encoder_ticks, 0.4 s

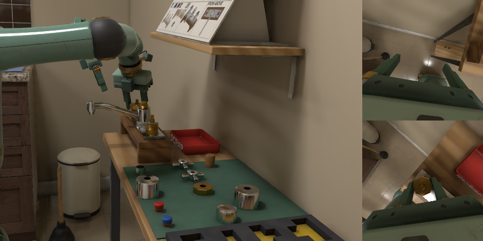R joints 112 11 -100 88 -111 75 4, 552 54 96, 21 28 -94, 80 -60 0, 45. L joints 72 68 -48 129 113 -117 -87, 473 308 119, 34 0 -94, 0 -100 0, 110. Torso joints 228. Base. Camera 298 -1183 385, 30 92 -25, 95 -30 4
3318,2177,916,3051,790,2903,2088,45,2872,2826,1503,3519,3331,713,1056,110,228,0,0,2048

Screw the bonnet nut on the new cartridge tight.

3350,2070,887,3022,623,3095,2718,35,2874,2826,1504,3520,3333,711,1058,110,227,0,0,2048
